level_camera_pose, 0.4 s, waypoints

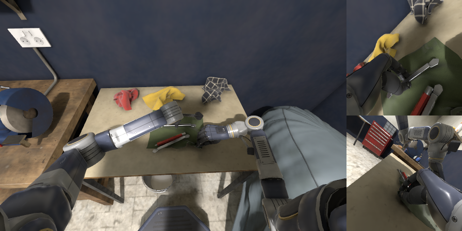R 125 578 307, -53 85 -2, -85 -53 -3, 0, tips 16 47 123, 22 58 126, 4 44 124, -13 47 122, -28 49 109. L 18 568 425, 0 100 0, -9 0 -100, 9, tips 15 -29 125, 21 -53 126, 4 -53 125, -13 -49 121, -28 -49 109. Base. Head -3 50. Camera 1402, 0 77 64, 100 0 0
R531645327447585498415447497000t500500500i500500500m500500500r500500500l500500500 L504642356500600500491500400009t500500500i500500500m500500500r500500500l500500500 B500500500 E500500

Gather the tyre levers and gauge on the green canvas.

Rt502518492i499486495m500497498l500501500 L505645356500600500480500402000t502479494i499515495m500503499r500501500l500499500
